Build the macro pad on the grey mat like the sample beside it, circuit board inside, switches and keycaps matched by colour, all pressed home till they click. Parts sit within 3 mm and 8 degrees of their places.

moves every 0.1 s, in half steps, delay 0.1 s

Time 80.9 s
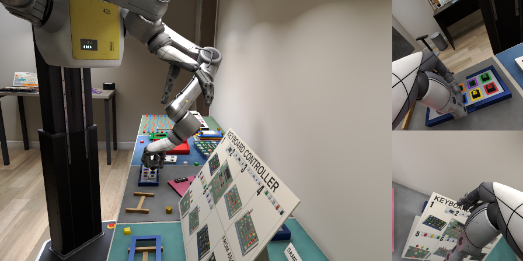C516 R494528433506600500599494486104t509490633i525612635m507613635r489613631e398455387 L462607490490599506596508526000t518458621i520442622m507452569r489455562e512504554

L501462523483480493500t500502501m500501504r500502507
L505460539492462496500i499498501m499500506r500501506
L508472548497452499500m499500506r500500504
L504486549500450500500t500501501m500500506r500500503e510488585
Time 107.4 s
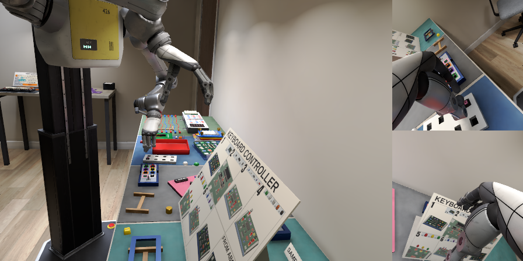C516 R494528434506600499599494486104t509490633i525612635m507613635r489613631e399455387 L450604525499600494497505600000t518460622i519438624m507453580r489457571e455538638

hold
hold
hold
L496500501
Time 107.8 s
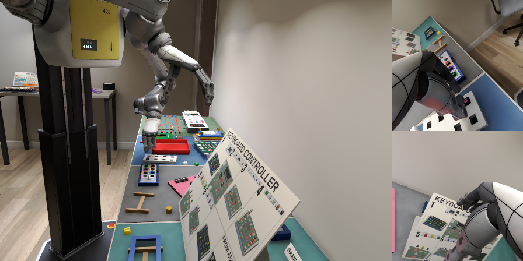C516 R494528434506600499599494486104t509490633i525612635m507613635r489613631e399455387 L450605525500600495497505600000t518460622i519438624m507453580r489457571e454538638

hold
hold
L499500503
hold
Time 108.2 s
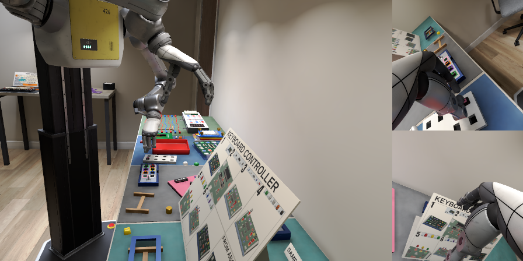C516 R494528434506600499599494486104t509490633i525612635m507613635r489613631e399455387 L450605526500600495497505600000t518460622i519438624m507453580r489457571e454538638

hold
L498514501500498500500
L498530501500496500500
L498532501
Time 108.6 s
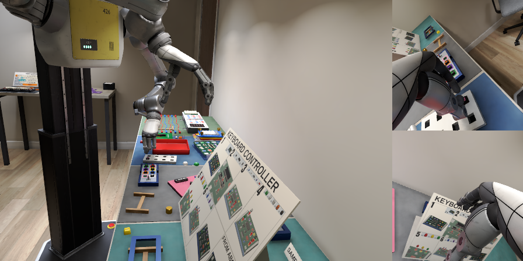C516 R494528434506600499599494486104t509490633i525612635m507613635r489613631e399455387 L450607526500600495496505600000t518460622i519438624m507453580r489457571e453538638

L498522501
L498512501
hold
hold
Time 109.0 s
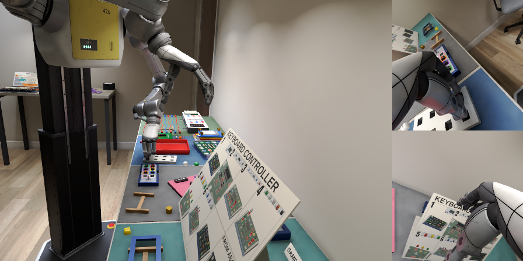C516 R494528434506600499599494486104t509490633i525612635m507613635r489613631e399455387 L450611526500600495495505600000t518460622i519438624m507453580r489457571e451540637

hold
hold
L500498500
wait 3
Lt500498501i500504500
Lt501496501i501505500
Lt501496500i501506499
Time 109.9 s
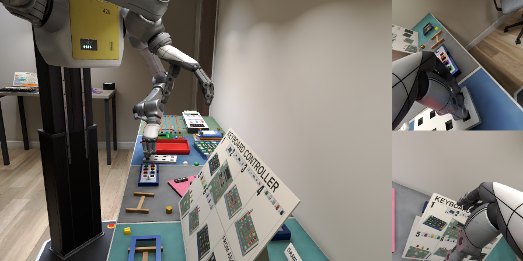C516 R494528434506600499599494486104t509490633i525612635m507613635r489613631e399455387 L450611526500600495495505600000t518460622i519438624m507453580r489457571e451540637

L498500501t500499500i500502499
Lt501496498i501505497m500500498r500500499
Lt501494497i501506497m500500496r500500497
Lt501494498
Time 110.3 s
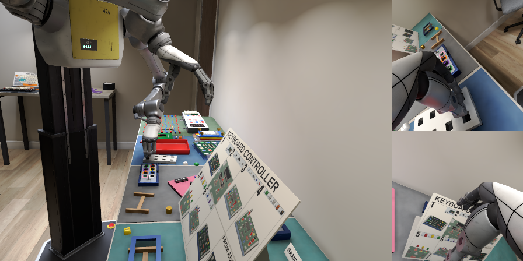C516 R494528434506600499599494486104t509490633i525612635m507613635r489613631e399455387 L450611526500600495495505600000t518457622i520442623m507453579r489457571e451540637

L500496500m500500497r500500497
L500492500m500500497r500500497
L498486501m500500497r500500497
L498480501m500500497r500499497
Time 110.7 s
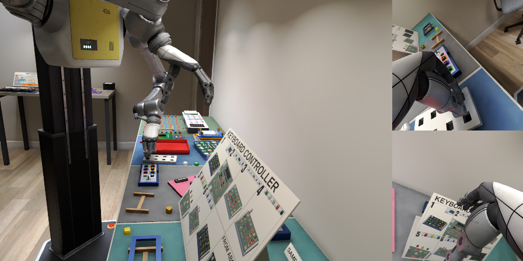C516 R494528434506600499599494486104t509490633i525612635m507613635r489613631e399455387 L450610526500600495495505600000t518457623i519443624m507453574r489457566e451540638

L498472501m500500497r500499497
L501462489499510498500
L504450469497528499500m500500497r500499498
L509448444498548501500
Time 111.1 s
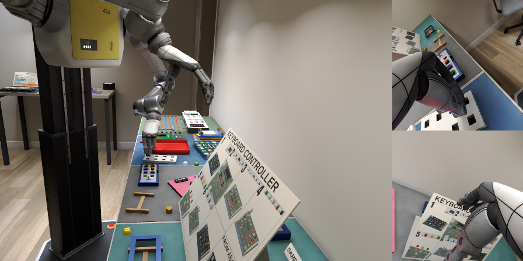C516 R494528434506600499599494486104t509490633i525612635m507613635r489613631e399455387 L450605525500600495497505600000t518457623i519443624m507453571r489456563e454538638

L511456427499566503500
L512470416499576503500m500499499r500499499
L513482415499580503500
L513490415499580504500
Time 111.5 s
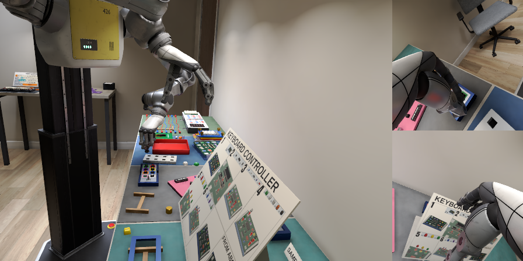C516 R494528434506600499599494486104t509490633i525612635m507613635r489613631e399455387 L452597511498600494538507592000t518457623i519443624m507452569r489454562e486530619

L512496416499578504500
L515504419499574504500e602364271
L518514422501568502500e549406295
L515518427501562502500e504466342
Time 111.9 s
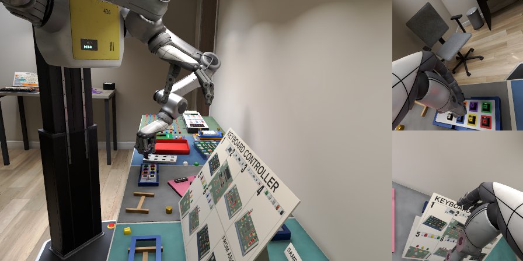C516 R494528434506600499599494486104t509490633i525612635m507613635r489613631e399454387 L454597494493600495581509558000t518457623i519443624m507452569r489454561e513508579

L504524444501552504500
L500526462501536504500
L499520484501518502500
hold
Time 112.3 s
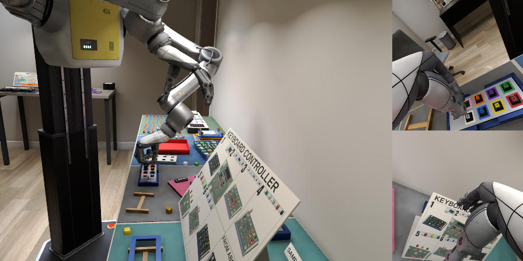C516 R494528433506600500599494486104t509490633i525612635m507613635r489613631e399454387 L456602482490599499596510526000t518457623i519443624m507452569r489454561e511506555

hold
L501498502499500498500
hold
hold
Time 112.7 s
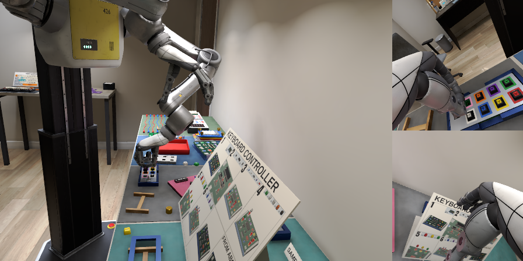C516 R494528434506600499599494486104t509490633i525612635m507613635r489613631e399454387 L457604482490599499597510523000t518457623i519443624m507452569r489454561e510507553

L496512501500502500500
L494524500498504501500
L494524502
L498516501
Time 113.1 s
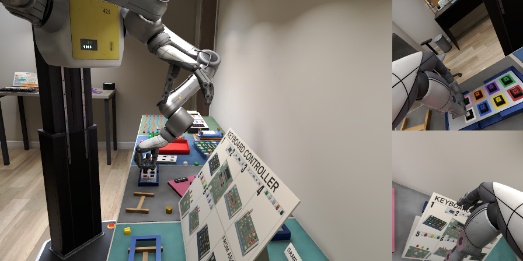C516 R494528433506600499599494486104t509490633i525612635m507613635r489613631e399454387 L456606481490599499597510522000t518457623i519443624m507452569r489454561e509510553

L501512502
L501508502
L501504504
L501502504
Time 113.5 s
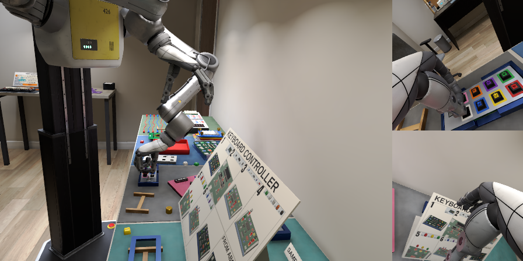C516 R494528433506600499599494486104t509490633i525612635m507613635r489613631e399454387 L456609481490599498597510521000t518457623i519443624m507452569r489454561e507512553

L499500503
L496500501502500499500
L497500499506500500500
L499502498515502501500
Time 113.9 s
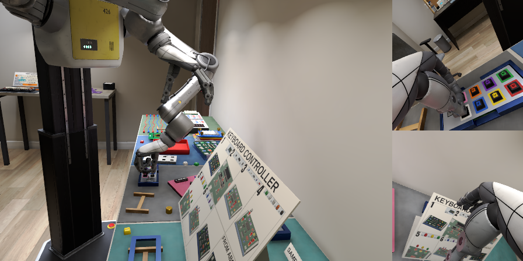C516 R494528434506600499599494486104t509490633i525612635m507613635r489613631e399454387 L456610481490599499597510521000t518457623i519443624m507452569r489454561e507512552

L501510497527502504500e481504450
L501516496531502504500e471510438
L499520498522500503500e473514452
L498524501e480520477
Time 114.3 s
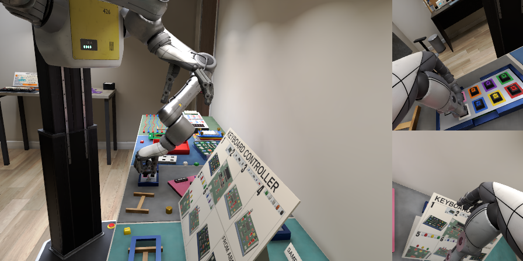C516 R494528434506600499599494486104t509490633i525612635m507613635r489613631e399454387 L456611481488598514597509522000t518457622i519442623m507452569r489454561e504512544

L499524503
hold
hold
hold
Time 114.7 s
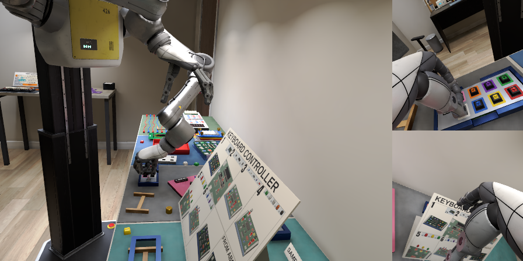C516 R494528434506600499599494486104t509490633i525612635m507613635r489613631e399455387 L456611481487597518597509523000t519457621i520442622m507452569r489454561e503513542

L499506503t500495500i500504499
L499492503t500498500i500502500
L499484504489500498500t500501500i500500499
L497476505477500495500i500499499
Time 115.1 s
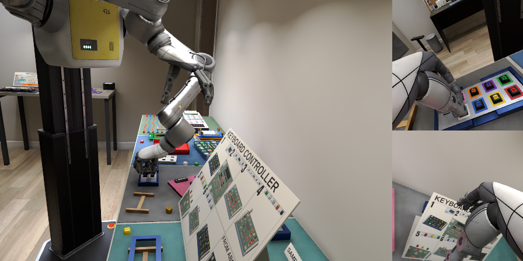C516 R494529433506600500599494486104t509490633i525612635m507613635r489613631e399455387 L456610481487598518597508522000t519457622i519442623m507452569r489454561e504512542

L497472510472500493500t500502500i500497500m500500502r500501502
L498468511473500494500m500501505r500502505
L504464518482498498500t500502501i500497501m500500506r500501506e524474538
L509462527m499500507r500501506
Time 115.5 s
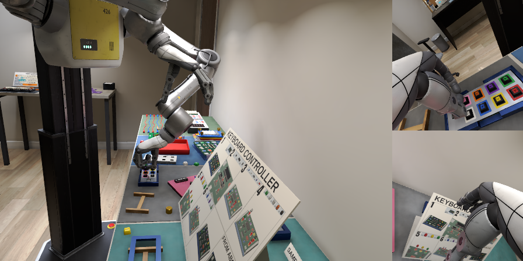C516 R494528434506600499599494486104t509490633i525612635m507613635r489613631e398454387 L456605482492600500597508521000t518459621i519439623m507453572r489456565e509508551

L515464533498500501500t500502501m499500506r500501505
L515468533m500500502
L510478522i499500500m500500502
L501490510m500500502r500500501
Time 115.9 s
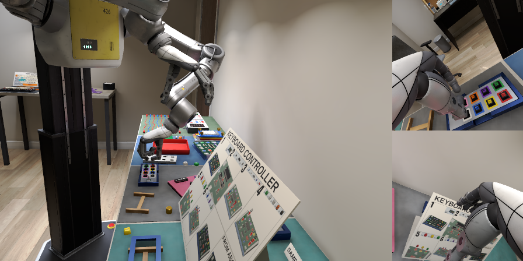C516 R494528433506600500599494486104t509490633i525612635m507613635r489613631e399454387 L460598487492600498597509521000t518460622i519438623m507453578r489457571e514502558

hold
Lm500500501
Li500500501
L499500503t499504503i499494505
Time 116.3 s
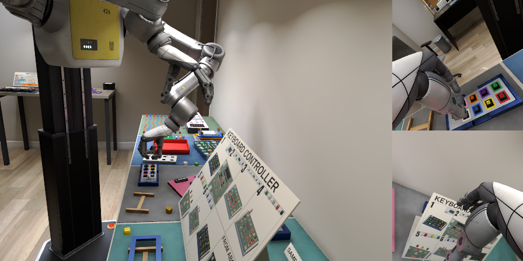C516 R494528433506600499599494486104t509490633i525612635m507613635r489613631e399454387 L460597488491600498597509521000t518460622i519437624m507453580r489457571e514501559

Lt496517510i497479511
Lt493535512i497467511
Lt493541507i499464505
Lt495530500i501475499
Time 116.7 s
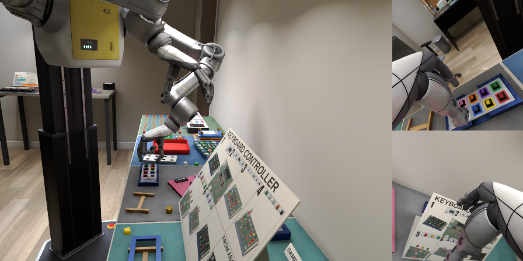C516 R494528434506600499599494486104t509490633i525612635m507613635r489613631e399454387 L460597488491600498597509521040t512487635i515408637m507453580r489457571e514501559

Lt498515497i501486497
Lt499506498
hold
hold
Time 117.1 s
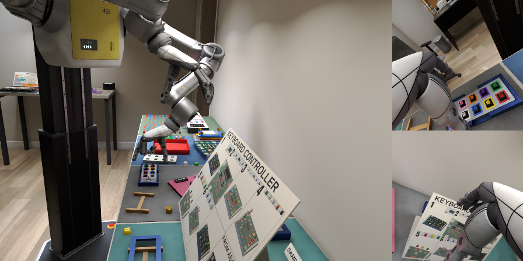C516 R494528433506600499599494486104t509490633i525612635m507613635r489613631e399454387 L460597488491600498597509521072t509509633i516388634m507453580r489457571e514501559

hold
L513496533500482500500t501497501i500504501
L529492568499460498500t501493501i500509501e519472588
L545494603499440498500t502490501i500512501
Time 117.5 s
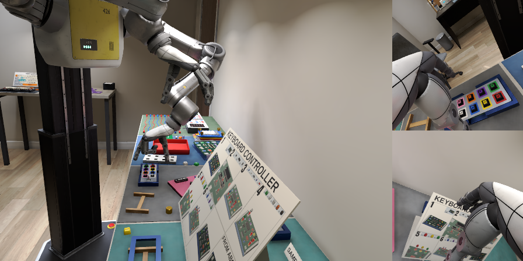C516 R494529433506600500599494486104t509490633i525612635m507613635r489613631e399454387 L463597494492600497594508534067t509507634i516393635m507453580r489457571e516499568

L551496618500430500500t502489500i500511500
L552498628500426500500t502490500i500510500
L551496626500426500500t502490500i500510500
L551496624498424501500t502490500i500510500
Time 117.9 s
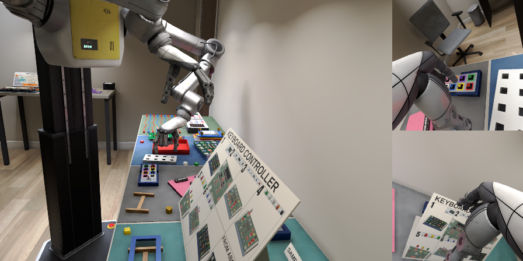C516 R494528434506600499599494486104t509490633i525612635m507613635r489613631e399454387 L473596515495600495570508571049t511494634i516406635m507453580r489457571e515495595

L553498624500424500500t502489500i500510500
L553498624499426498500t502490500i500511500
L554498621501426497500t502491500i500511500
L553498619501428497500t501493500i500511500
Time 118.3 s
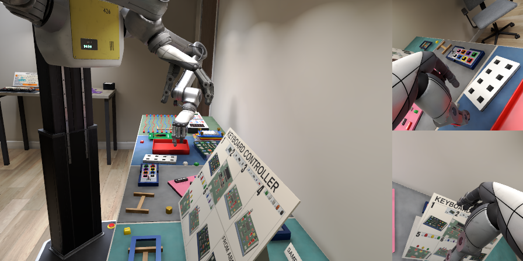C516 R494528434506600499599494486104t509490633i525612635m507613635r489613631e399454387 L484595540497600493525508597029t513481634i516419635m507453580r489457571e495498635

L553498619501428497500t501493500i500504500
L554498621501426497500t501492500i499504500
L557498624501424497500t499500500i500503500
L558498626501422497500t500502500i500501500
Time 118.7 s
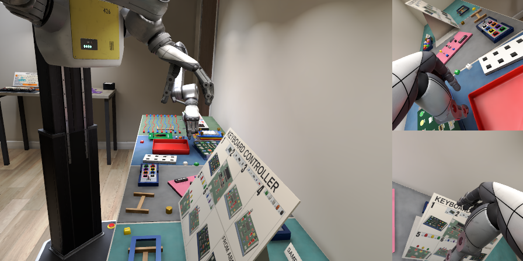C516 R494528434506600499599494486104t509490633i525612635m507613635r489613631e399454387 L497594566501600493468507595016t515473634i516428635m507453580r489457571e460499662

L558498628503422497500t500499500i500502500
L556498629503422497500t501496500
L556498629504422499500t501495500
L556498629504420499500i500504499
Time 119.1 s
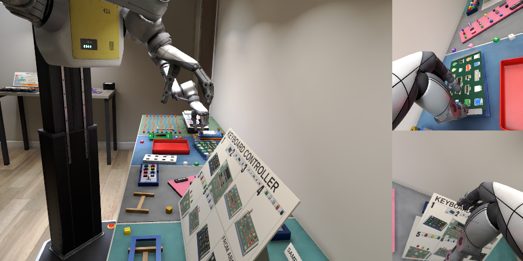C516 R494528434506600499599494486104t509490633i525612635m507613635r489613631e399454387 L509593592504600494424507565013t515471634i516429635m507453580r489457571e434505668

L556496629504422499500t500501500i500501500
L554498629504422499500t500500501i500499500
L554496627504422499500t500499500
L554498627504422499500
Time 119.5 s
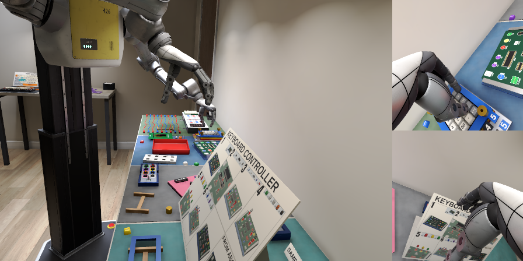C516 R494528434506600499599494486104t509490633i525612635m507613635r489613631e399455387 L521592617506600498402506517012t515470635i517430635m507453580r489457571e420516664

L554496627504422501500
L554496623503422501500
L551496620503424501500e533554461
L540498598503438501500e538540468
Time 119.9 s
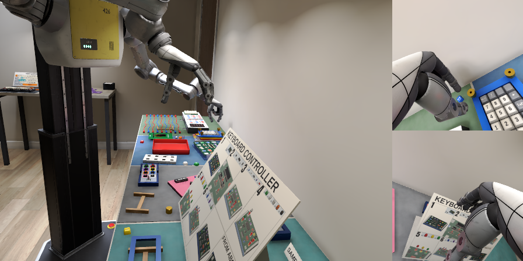C516 R494528434506600499599494486104t509490633i525612635m507613635r489613631e399454387 L532592639505600500405505471011t515469634i517429635m507453580r489457571e421524658

L527498573503454501500e534528476
L512500542503474501500e522518484
Le510512492
L495500504502496499500
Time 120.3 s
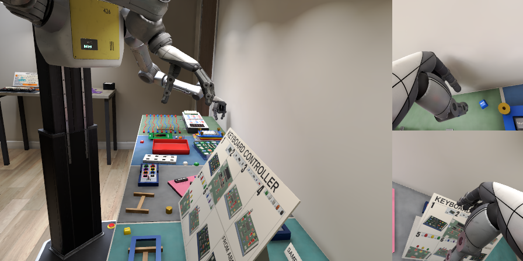C516 R494528434506600499599494486104t509490633i525612635m507613635r489613631e399455387 L538591652504600502416505446012t515469634i517429635m507453580r489457571e427530654

L496498499502498499500
hold
L498502501500500500500
L502528499492498494500
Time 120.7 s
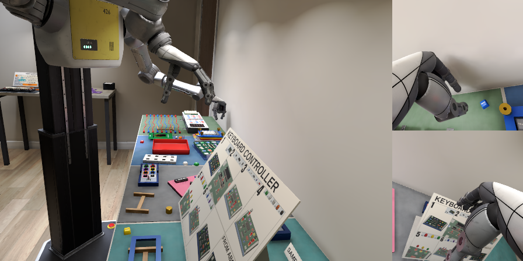C516 R494528434506600499599494486104t509490633i525612635m507613635r489613631e399455387 L538591652505600503416505445012t515469634i517429635m507453580r489457571e427531653

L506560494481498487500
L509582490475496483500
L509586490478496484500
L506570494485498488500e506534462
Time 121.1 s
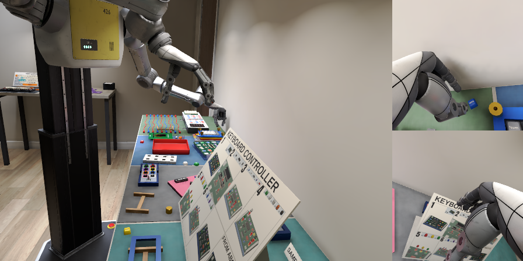C516 R494528434506600499599494486104t509490633i525612635m507613635r489613631e399455387 L540606650514598489418505443012t515469634i517429635m507453580r489457571e426539645

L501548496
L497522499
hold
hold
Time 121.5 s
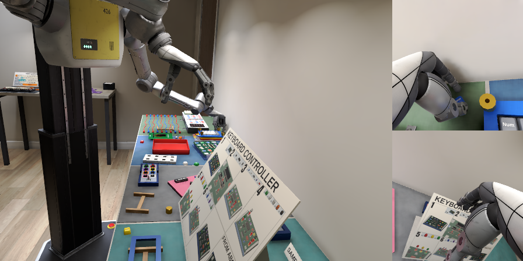C516 R494528434506600499599494486104t509490633i525612635m507613635r489613631e399455387 L541613649516598486418505443011t515468634i517429635m507453580r489457571e426542642

L498500501
Lt500502501
L498490501
L498480501
L498466501
